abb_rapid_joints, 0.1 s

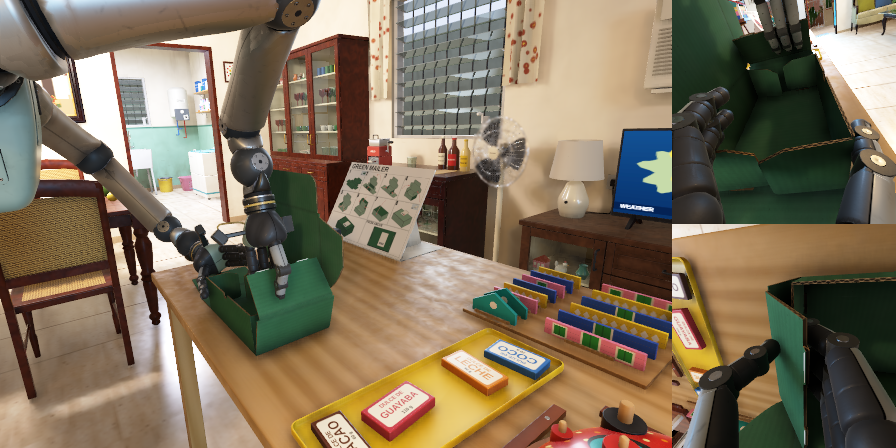R joints 106 13 -126 111 -70 5 93, 437 -138 118, 0 -27 -96, -1 96 -27, 1, tips 0 -13 144, 23 6 147, 0 6 147, -23 6 148. L joints 47 57 -101 95 10 42 118, 433 87 80, 12 -99 -11, -94 -8 -32, 117, tips 0 76 144, 23 -60 148, 0 -59 149, -23 -70 146. Torso joints 766. Base. Camera 151 -751 411, 55 80 -25, 82 -58 -4
T_ROB_R: MoveAbsJ [105.9,12.7,-125.9,111.3,-70.2,4.6,92.8], vmax, fine, tool0;
T_ROB_R: g_MoveTo 0.6;
T_ROB_R: Set_thumb [0.0,-12.6,143.5];
T_ROB_R: Set_index [23.0,5.9,147.1];
T_ROB_R: Set_middle [0.0,5.7,147.4];
T_ROB_R: Set_ring [-23.0,5.5,147.6];
T_ROB_L: MoveAbsJ [47.2,56.8,-101.4,94.9,10.4,42.4,117.5], vmax, fine, tool0;
T_ROB_L: g_MoveTo 117.4;
T_ROB_L: Set_thumb [0.0,76.5,144.4];
T_ROB_L: Set_index [23.0,-59.8,148.3];
T_ROB_L: Set_middle [0.0,-58.6,148.6];
T_ROB_L: Set_ring [-23.0,-69.8,145.5];
Set_torso [766.3];
Set_base [0.0,0.0,0.0];

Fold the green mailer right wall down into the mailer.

T_ROB_R: MoveAbsJ [106.1,18.4,-127.2,113.6,-68.1,2.2,89.6], vmax, fine, tool0;
T_ROB_R: g_MoveTo 1.8;
T_ROB_R: Set_thumb [0.0,-14.1,143.5];
T_ROB_R: Set_index [23.0,7.3,146.6];
T_ROB_R: Set_middle [0.0,6.7,147.3];
T_ROB_R: Set_ring [-23.0,6.5,147.1];
T_ROB_L: MoveAbsJ [46.1,56.2,-101.1,93.4,10.2,43.1,119.8], vmax, fine, tool0;
T_ROB_L: g_MoveTo 126.1;
T_ROB_L: Set_thumb [0.0,73.5,144.6];
T_ROB_L: Set_index [23.0,-70.2,146.2];
T_ROB_L: Set_middle [0.0,-71.6,146.5];
T_ROB_L: Set_ring [-23.0,-70.9,146.5];
Set_base [0.0,-0.1,0.0];
